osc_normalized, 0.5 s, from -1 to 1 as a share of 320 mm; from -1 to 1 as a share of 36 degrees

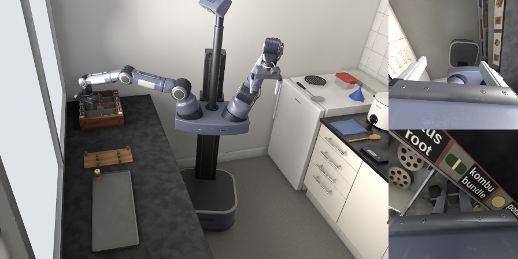R -65 -821 51, 0 1 -100, -47 -88 -1, 23. L 428 208 517, 0 0 -100, 0 -100 0, 110. Base. Camera 1884 -136 1248, -83 1 -56, -2 100 5

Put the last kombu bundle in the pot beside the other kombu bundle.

[0.000, -0.001, -0.019, 0.005, 0.000, 0.000, 0.50, 0.000, 0.000, 0.000, 0.000, 0.000, 0.000, -1.00, 0.000, 0.000, 0.000]
